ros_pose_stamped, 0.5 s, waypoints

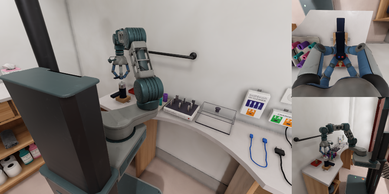R 488 263 1007, 0 0 -100, 82 57 0, 26, tips 0 -23 156, 25 0 157, 0 22 156, -21 0 156. Base. Camera -326 -307 1351, 81 36 -47, 41 -91 1
pose: {position: {x: 0.4882, y: 0.2626, z: 1.0070}, orientation: {x: -0.464, y: -0.886, z: 0.000, w: 0.002}}
gripper: {position: 0.0261}
thumb: {thumb_x: 0.0000, thumb_y: -0.0228, thumb_z: 0.1563}
index: {index_x: 0.0247, index_y: 0.0000, index_z: 0.1567}
middle: {middle_x: 0.0000, middle_y: 0.0223, middle_z: 0.1564}
ring: {ring_x: -0.0209, ring_y: 0.0000, ring_z: 0.1559}
base: {forward: 0.0000, left: 0.0000, turn_left: 0.000}

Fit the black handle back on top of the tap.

pose: {position: {x: 0.4893, y: 0.2635, z: 0.9986}, orientation: {x: -0.465, y: -0.885, z: -0.002, w: 0.001}}
gripper: {position: 0.0111}
thumb: {thumb_x: 0.0000, thumb_y: -0.0093, thumb_z: 0.1504}
index: {index_x: 0.0037, index_y: 0.0010, index_z: 0.1467}
middle: {middle_x: -0.0010, middle_y: 0.0013, middle_z: 0.1454}
ring: {ring_x: -0.0019, ring_y: 0.0010, ring_z: 0.1469}
base: {forward: 0.0002, left: 0.0000, turn_left: 0.000}
